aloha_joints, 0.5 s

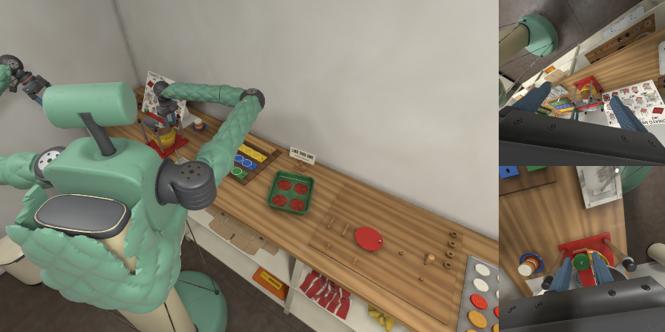R joints 92 15 -93 98 -89 87 -158, 705 150 219, 0 -1 -100, -88 48 0, 38. L joints 109 99 -87 111 117 -98 -55, 519 640 423, 12 -41 -90, 96 29 0, 110. Torso joints 758. Base. Camera -454 -516 1098, 70 13 -70, 17 -99 -1
[1.910, 1.731, -1.525, 1.935, 2.039, -1.706, -0.966, 1.00, 1.598, 0.260, -1.629, 1.717, -1.556, 1.516, -2.756, 0.34, 0.758, 0.000, 0.000, 0.000]

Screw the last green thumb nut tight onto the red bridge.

[1.910, 1.731, -1.525, 1.935, 2.039, -1.706, -0.966, 1.00, 1.598, 0.260, -1.629, 1.714, -1.554, 1.518, -2.762, 0.19, 0.758, 0.000, 0.000, 0.000]
